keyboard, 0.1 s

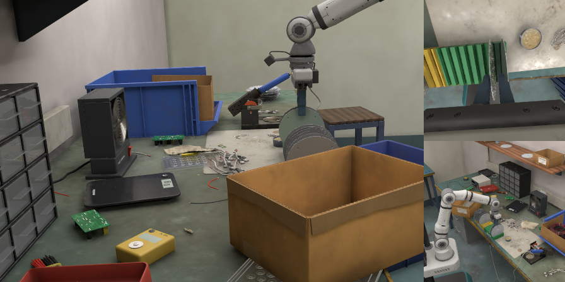R 235 310 1380, 0 100 2, 7 -2 100, 14. Camera 1201, -1 27 96, 100 5 0

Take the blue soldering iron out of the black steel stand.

-
